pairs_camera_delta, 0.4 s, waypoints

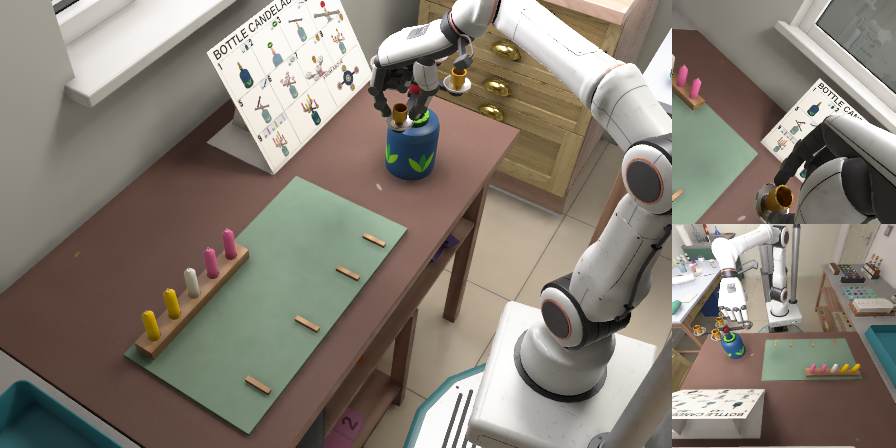R 121 -216 1404, -1 66 75, -93 -29 24, 15, tips 16 41 176, 28 92 178, 9 63 98, -14 59 88, -31 57 80. Camera 1934, 1 -66 -75

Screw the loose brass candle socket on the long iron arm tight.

position x=+0 y=+0 z=+0 grip=-15 thumb thumb_x=-8 thumb_y=+18 thumb_z=+0 index index_x=+9 index_y=-16 index_z=-2 middle middle_x=+0 middle_y=+0 middle_z=+0 ring ring_x=+0 ring_y=+0 ring_z=+0 little little_x=+1 little_y=+0 little_z=+0
